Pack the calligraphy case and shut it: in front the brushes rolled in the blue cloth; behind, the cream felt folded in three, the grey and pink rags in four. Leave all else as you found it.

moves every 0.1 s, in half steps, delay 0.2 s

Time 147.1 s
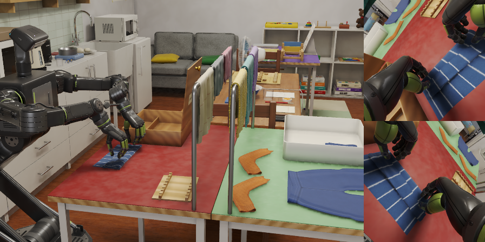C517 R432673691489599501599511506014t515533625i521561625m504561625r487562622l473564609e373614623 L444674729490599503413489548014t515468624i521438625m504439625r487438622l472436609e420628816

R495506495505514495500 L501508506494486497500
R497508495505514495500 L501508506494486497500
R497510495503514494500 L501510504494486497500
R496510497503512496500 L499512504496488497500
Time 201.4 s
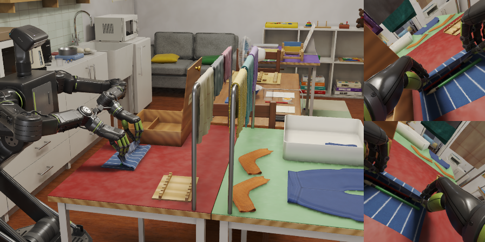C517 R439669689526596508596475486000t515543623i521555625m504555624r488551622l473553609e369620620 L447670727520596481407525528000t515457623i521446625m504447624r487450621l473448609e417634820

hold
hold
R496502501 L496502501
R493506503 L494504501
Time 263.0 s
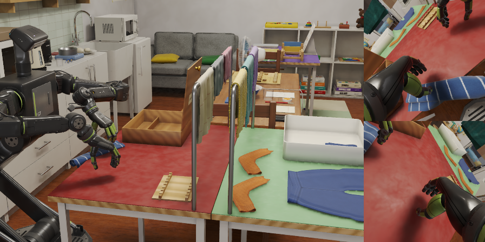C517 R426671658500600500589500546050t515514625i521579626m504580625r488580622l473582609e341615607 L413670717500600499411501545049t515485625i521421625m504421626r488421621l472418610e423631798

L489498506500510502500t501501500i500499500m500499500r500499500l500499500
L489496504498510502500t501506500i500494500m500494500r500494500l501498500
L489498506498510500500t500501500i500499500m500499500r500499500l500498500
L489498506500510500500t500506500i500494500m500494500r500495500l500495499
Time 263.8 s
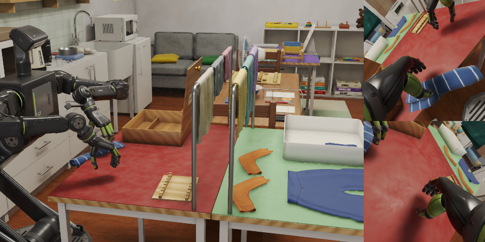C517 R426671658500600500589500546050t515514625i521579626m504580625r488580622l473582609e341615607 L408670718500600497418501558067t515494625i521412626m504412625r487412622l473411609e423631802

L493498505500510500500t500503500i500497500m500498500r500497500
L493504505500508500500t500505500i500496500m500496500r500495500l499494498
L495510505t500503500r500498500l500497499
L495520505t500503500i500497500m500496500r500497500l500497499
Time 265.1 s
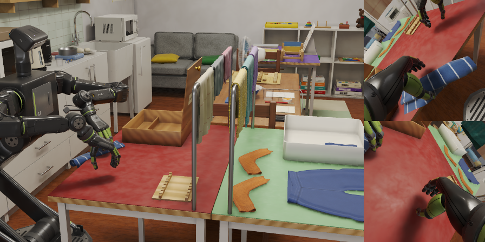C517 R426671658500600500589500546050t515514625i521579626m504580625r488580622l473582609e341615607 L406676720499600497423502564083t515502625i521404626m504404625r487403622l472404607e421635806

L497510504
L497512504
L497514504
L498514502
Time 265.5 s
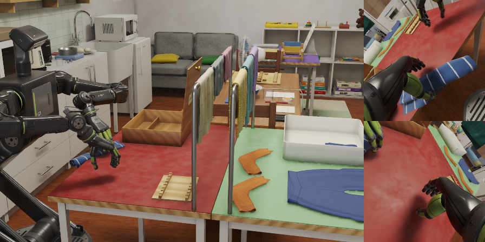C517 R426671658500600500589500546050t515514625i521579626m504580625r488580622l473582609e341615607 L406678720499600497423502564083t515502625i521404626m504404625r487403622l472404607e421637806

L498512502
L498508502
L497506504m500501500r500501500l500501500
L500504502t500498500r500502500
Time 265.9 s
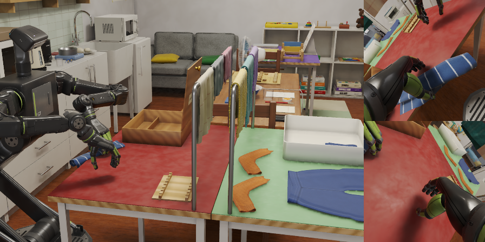C517 R426671658500600500589500546050t515514625i521579626m504580625r488580622l473582609e341615607 L406681720499600497423502564083t515502625i521404626m504404625r487403622l472404607e420639807

L502500500t500495501i500502500m500502500r500504500l500501501
L502498498t501500500i500499500m500501500r500503500
L502496498t500497500i500502500m500502500r500504500l499500500
L502498498t500499499i500503500m500504500l500501500
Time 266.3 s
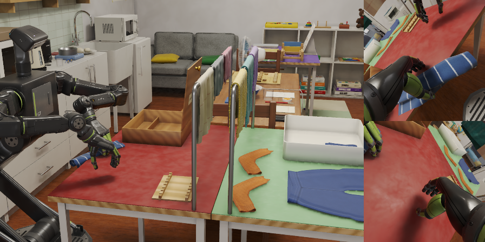C517 R426671658500600500589500546050t515514625i521579626m504580625r488580622l473582609e341615607 L406682720499600497423502564079t515499625i521405626m504405625r487406622l472407608e420639807

L502498500m500505500r500503500l500502501e502492500
L502498500t500498500i500503500m500505500r500502500l501502501
L502498498t500496500i500503500m500504500r500503500l500503501
L502498498t500495500i500503500m500504500r500503500l500503501
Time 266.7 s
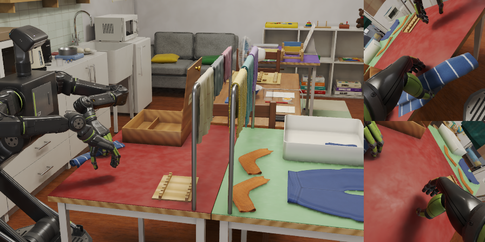C517 R426671658500600500589500546050t515514625i521579626m504580625r488580622l473582609e341615607 L407682719499600497423502564074t515498624i521408626m504410625r487410622l472408608e420638807

L502498498i500503500m500503500r500503500l500503501
L502498498t500496500i500503500m500503500r500503500l500503500
L502498498t500496500i500503500m500503500r500503500l500503500
Lt500496500i500503500m500503500r500503500l500503500
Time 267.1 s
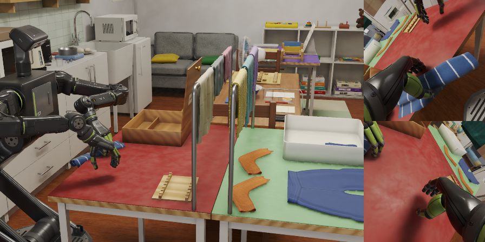C517 R426671658500600500589500546050t515514625i521579626m504580625r488580622l473582609e341615607 L407682719499600497423502564066t515494624i521412626m504414625r487413622l472411609e420638806

L502498500t500496500i500503500m500504500r500504500l500502500
L502498498t500496500i500504500l500503500
L502498498t500496500m500504500r500504500l500503500
L502498498t500496500i500504500r500503500l500503500
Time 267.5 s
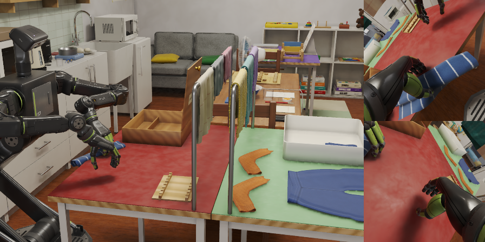C517 R426671658500600500589500546050t515514625i521579626m504580625r488580622l473582609e341615607 L408682718499600497423502564058t515490625i521415626m504418625r487418622l472416609e421638806

L502498498t500496500i500504500
L502498500t500496500i500502500m500501500r500504500l500504500
Lt500501500r500502500l500501500
Lt500496500i500503500m500502500r500505500l500505500
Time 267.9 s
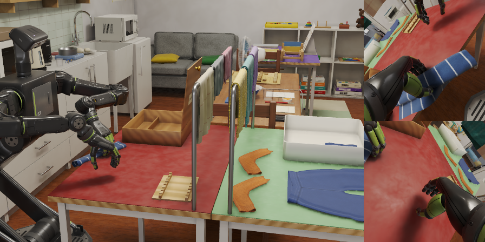C517 R426671658500600500589500546050t515514625i521579626m504580625r488580622l473582609e341615607 L409682717499600497423502564051t515486625i521420626m504421625r488421622l472419609e421638805

Lt500499500i500501500m500501500r500498500l500498500
hold
Lm500499500
hold
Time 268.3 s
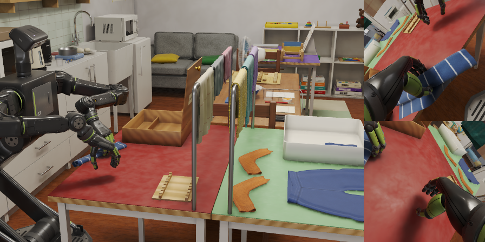C517 R426671658500600500589500546050t515514625i521579626m504580625r488580622l473582609e341615607 L409682717499600497423502564048t515485625i521422626m504422625r488423622l472421610e421638806

hold
L497500504
hold
hold
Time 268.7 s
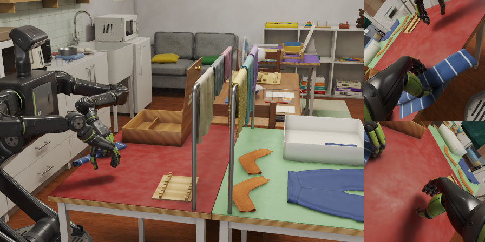C517 R426671658500600500589500546050t515514625i521579626m504580625r488580622l473582609e341615607 L409682717499600497423502564048t515485625i521421626m504422625r487421622l472419609e421638806

L500498502
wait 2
Lt500494500i500506500m500505500r500505500l500504500
hold
Lm500505500r500505500l500504500
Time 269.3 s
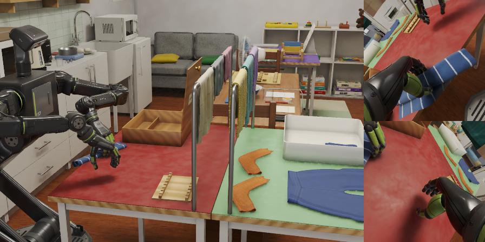C517 R426671658500600500589500546050t515514625i521579626m504580625r488580622l473582609e341615607 L409682717499600497423502564048t515485625i521421626m504422625r488421622l472419609e420638806

Li500503499m500501499r500506500l500506500
Lt500492499i500504499m500502499
hold
Lr500502499
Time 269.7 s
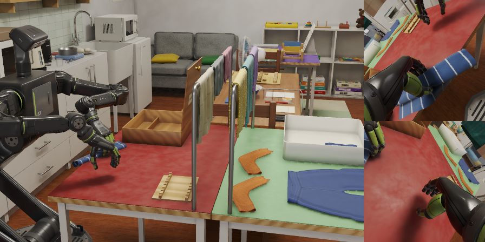C517 R426671658500600500589500546050t515514625i521579626m504580625r488580622l473582609e341615607 L409682717499600497423502564045t515485625i521425626m504424625r487426622l472426609e421638806

Lt500493499i500503500r500502499l500501500
Lt500496499i500503500m500502500l500502500
Lt500497500
Lt500497500i500503500m500502500l500502500
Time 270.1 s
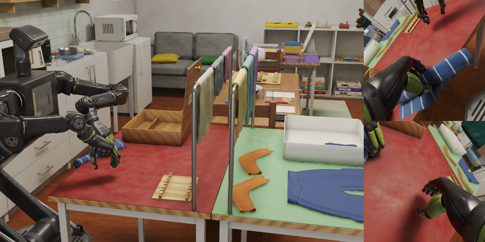C517 R426671658500600500589500546050t515514625i521579626m504580625r488580622l473582609e341615607 L409682717499600497423502564034t515476624i521428625m504426625r487429621l472429609e420638806

L500498500t500498500m500502500l500502500
L505498497500498500500l500503500
L511496494498496502500
L520496491498492502500t499500500m500501500
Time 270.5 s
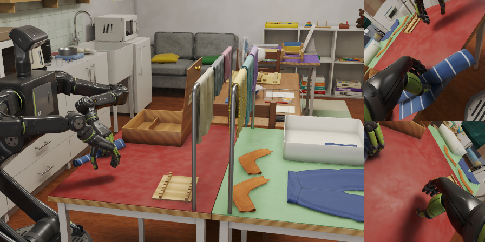C517 R426671658500600500589500546050t515514625i521579626m504580625r488580622l473582609e341615607 L409682717499600497423501563030t515474624i521431625m504429625r487430621l472431609e421638805

L524496490500490500500t500501500r500499500
L526496488500490500500l500501500
L528496488500488500500
L528496490500488500500
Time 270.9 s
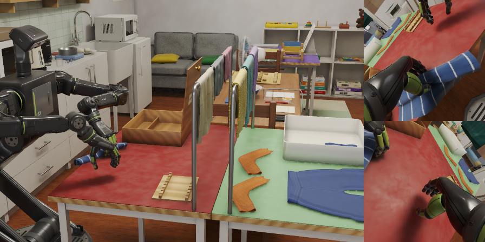C517 R426671658500600500589500546050t515514625i521579626m504580625r488580622l473582609e341615607 L414681715499600496419501559030t515475624i521431625m504430625r487429621l472433609e421638803

L528498492500488500500
L526498492498486500500
L524498492498486500500e504494488
L525498494500488500500
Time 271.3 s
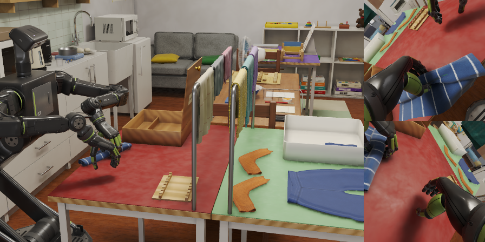C517 R426671658500600500589500546050t515514625i521579626m504580625r488580622l473582609e341615607 L420681712499600496414501551030t515476624i521431625m504430625r487429621l472433610e421638800

L525498494500488500500
L525498494500488500500
L525498494500486500500
L527496494500486500500r500499500
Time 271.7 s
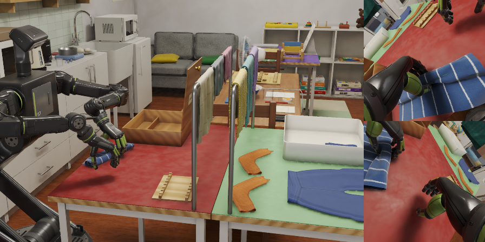C517 R426671658500600500589500546050t515514625i521579626m504580625r488580622l473582609e341615607 L427681710498600496409500542030t515476624i521431625m504430625r487429621l472433610e422637798

L527496494500488500500
L529498495500490500500
L529498495500492500500
L531498495498492498500
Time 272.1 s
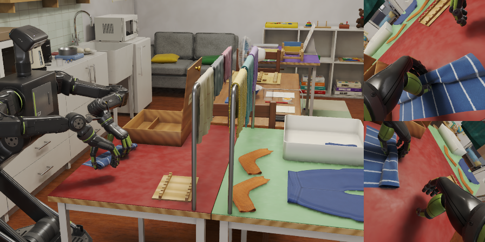C517 R426671658500600500589500546050t515514625i521579626m504580625r488580622l473582609e341615607 L433681708498600496406500533030t515476624i521431625m504430625r487428621l472433610e422637795

L531498495498494498500
L531500495500494500500t500504500i500496500m500498500l500492500
L529498495500494500500
L519498497t499504501i500497500
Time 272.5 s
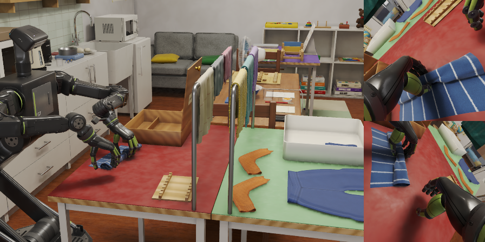C517 R426671658500600500589500546050t515514625i521579626m504580625r488580622l473582609e341615607 L439681707499600496404500529031t515476624i521431625m504430625r487428621l472433610e422637793

hold
hold
Lt500499500
L500498502t500492500i500505500m500504501r500504500l500505500
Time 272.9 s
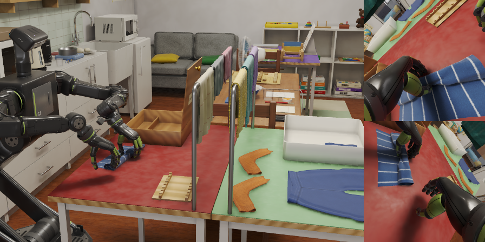C517 R426671658500600500589500546050t515514625i521579626m504580625r488580622l473582609e341615607 L443681706499600496404500527038t515481625i521428625m504428625r487428621l472426610e422637792

hold
Li500505500m500505500r500504500
Lt501495499i500502500m500501500r500506500l501505500
Lt501492498i500503499m500502499r500506500l501506500
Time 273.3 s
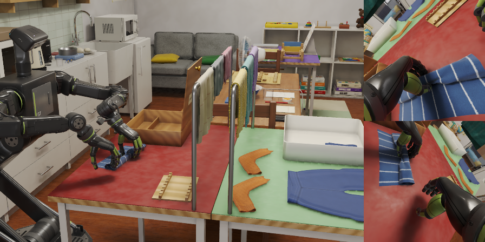C517 R426671658500600500589500546050t515514625i521579626m504580625r488580622l473582609e341615607 L443681706499600496404500527029t515475625i521432625m504431626r487431621l472430610e422637792

Li500503499r500505500
Lt500495499
Lm500501500
hold
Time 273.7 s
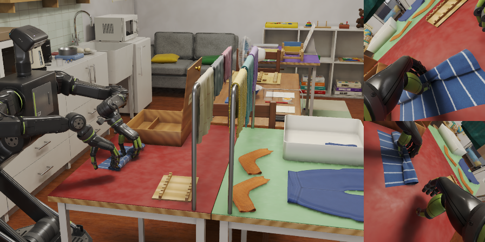C517 R426671658500600500589500546050t515514625i521579626m504580625r488580622l473582609e341615607 L443681706499600496404500527021t516470624i521435625m504433625r487436622l473436610e422637792

Lr500502500
Lt500497499i500501500
Lt500499499
L500498502500498500500t500499500i500500501l500501500
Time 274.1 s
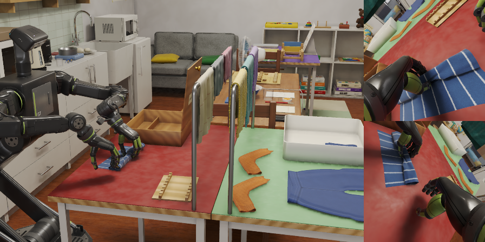C517 R426671658500600500589500546050t515514625i521579626m504580625r488580622l473582609e341615607 L443681706499600496404500527021t515470624i521435625m504434625r487436622l473436610e422637792

L502498502500496500500t500499500
L504498501500494500500t500499500
L508498501500490500500r500503500
L512498500500490500500
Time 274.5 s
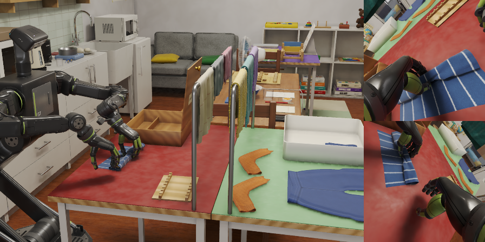C517 R426671658500600500589500546050t515514625i521579626m504580625r488580622l473582609e341615607 L443681706499600496403500524022t515471624i521435626m504434625r487437622l473437610e422637791

L514498498500488500500
L516498499500488500500
L518498499500488500500
L521498497500490500500
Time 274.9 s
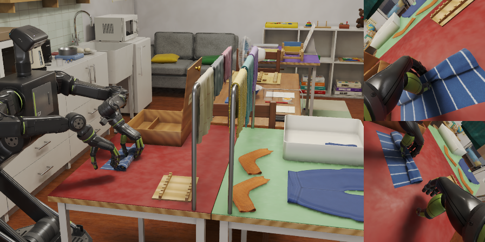C517 R426671658500600500589500546050t515514625i521579626m504580625r488580622l473582609e341615607 L447681706499600497401500516022t515472624i521435626m504434625r487439622l473437610e422637788

L525498498500494500500
L525500498
L523500498498498500500
L518498499
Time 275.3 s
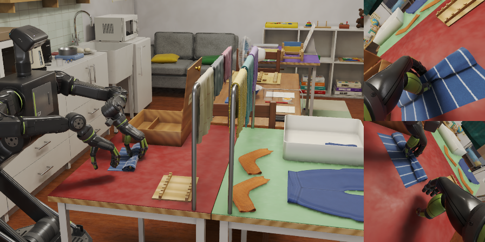C517 R426671658500600500589500546050t515514625i521579626m504580625r488580622l473582609e341615607 L452681705499600497401499511022t515472624i521435626m504434625r487439622l473437610e422637786

L512500500500498500500
L506500499
hold
hold
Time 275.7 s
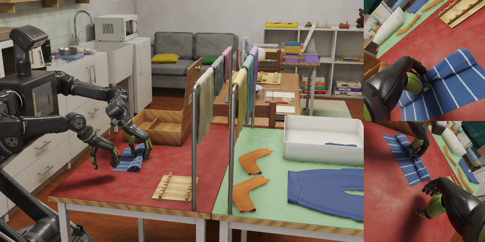C517 R426671658500600500589500546050t515514625i521579626m504580625r488580622l473582609e341615607 L455681704499600497400499510023t515472624i521435626m504434625r487439622l473437610e422637785

hold
Lt500499500r501500500
L500498502498498498500t500502500i500498499m500498500r500496500l499496500
L500496502t500505500i500494499m500495500r500490500l500491500
L497494504500498500500t500506500i500494500m500495500r500490499l500491500
L498492502t500508500i500492500m500493500r500489499l500489500
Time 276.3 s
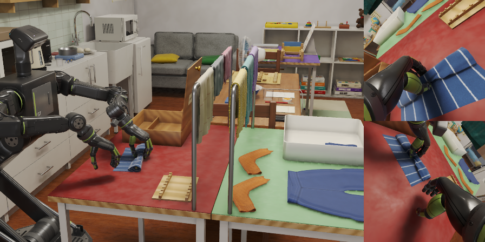C517 R426671658500600500589500546050t515514625i521579626m504580625r488580622l473582609e341615607 L455681704500600496400500509025t515473624i521434625m504433625r487437622l472435610e422637785

L498488502
L500486502m500496500
L500484502t500503500i500498500m500497500r500498500l500498499
L498480502
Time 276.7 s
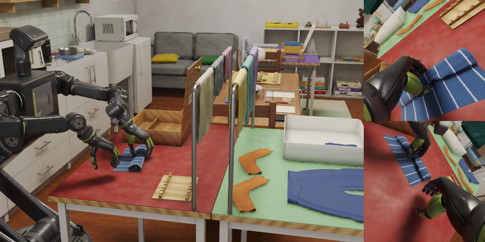C517 R426671658500600500589500546050t515514625i521579626m504580625r488580622l473582609e341615607 L455680704499600496400500508041t515481624i521425625m504425625r487424621l472422610e422636785

L498476502i500498500r500498500l500498500
L498476502e504480501
L497476504e504480501
L493478503e502488500
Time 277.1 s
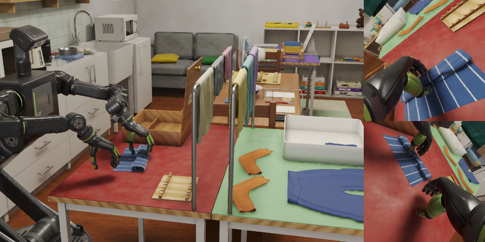C517 R426671658500600500589500546050t515514625i521579626m504580625r488580622l473582609e341615607 L455676704499600496400500508045t515483624i521423625m504423625r487423621l472420609e423633784

L487480504
L483482503
L483486503
L485490504
